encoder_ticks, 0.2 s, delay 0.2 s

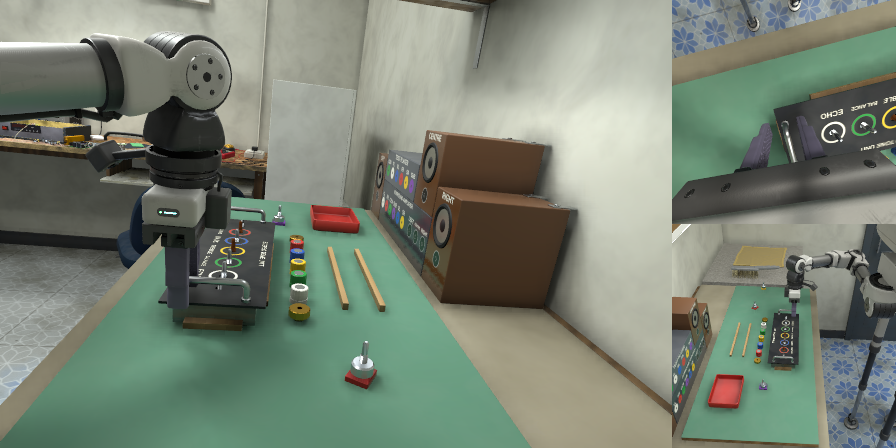R joints 96 93 -76 128 -75 97 -136, 554 -176 63, 1 8 -100, 18 98 8, 35. Torso joints 572. Base. Camera 579 -616 272, 29 92 -27, 95 -27 12
3136,3106,1187,3503,1194,3146,502,35,572,0,0,2048

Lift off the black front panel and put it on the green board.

3137,3101,1178,3506,1186,3142,502,0,572,0,0,2048
